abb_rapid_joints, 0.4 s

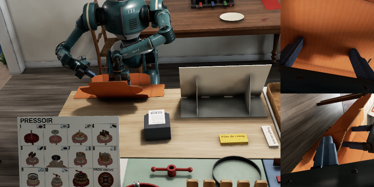R joints 5 45 -11 118 92 -73 34, 373 -154 49, 10 81 -58, 7 57 82, 0. L joints 87 14 -103 87 82 -74 75, 474 10 16, 9 0 -100, -1 100 0, 90. Torso joints 323. Base. Camera 2120 410 1021, -84 -15 -52, -11 99 -9
T_ROB_R: MoveAbsJ [4.5,45.2,-11.1,117.6,91.9,-73.0,34.3], vmax, fine, tool0;
T_ROB_R: g_MoveTo 0.0;
T_ROB_L: MoveAbsJ [86.8,13.7,-103.3,86.6,82.5,-74.4,75.3], vmax, fine, tool0;
T_ROB_L: g_MoveTo 90.4;
Set_torso [323.1];
Set_base [0.0,0.0,0.0];

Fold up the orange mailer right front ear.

T_ROB_R: MoveAbsJ [21.0,37.3,-23.6,108.8,86.9,-78.9,36.1], vmax, fine, tool0;
T_ROB_L: MoveAbsJ [85.8,13.6,-104.0,86.3,81.6,-73.4,74.9], vmax, fine, tool0;
Set_base [0.2,-0.1,0.0];
